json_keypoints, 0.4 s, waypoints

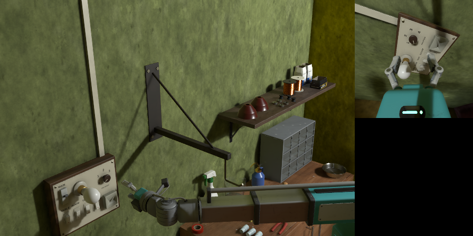R 296 880 1170, 80 60 1, 21 -26 -94, 56. Camera -939 875 1915, 92 -13 -37, -16 -99 -3
{"arm": {"points": [200.2, 808.3, 1168.8, 288.0, 890.4, 1206.1, 304.2, 870.4, 1134.7]}}

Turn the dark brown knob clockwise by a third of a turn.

{"arm": {"points": [282.9, 876.8, 1169.9, 370.4, 958.4, 1209.1, 387.4, 939.1, 1137.8]}}
